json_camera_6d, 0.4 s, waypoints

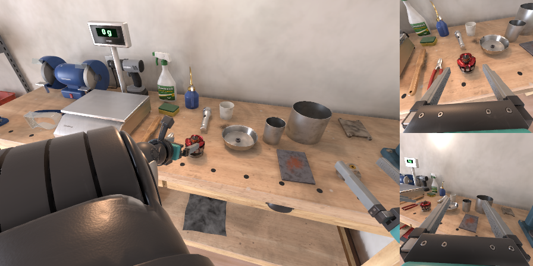R 328 67 395, -10 -62 78, 100 -6 7, 80. L -54 33 654, 32 -9 94, 93 22 -29, 80. Camera 550, 0 -80 -61
{"right": {"position": [0.328, 0.067, 0.395], "rotation": [-0.002, -0.780, -0.625, 0.995, -0.062, 0.073], "gripper": 0.080}, "left": {"position": [-0.054, 0.033, 0.654], "rotation": [0.183, -0.970, -0.159, 0.930, 0.223, -0.291], "gripper": 0.080}}

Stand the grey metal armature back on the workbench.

{"done": true}
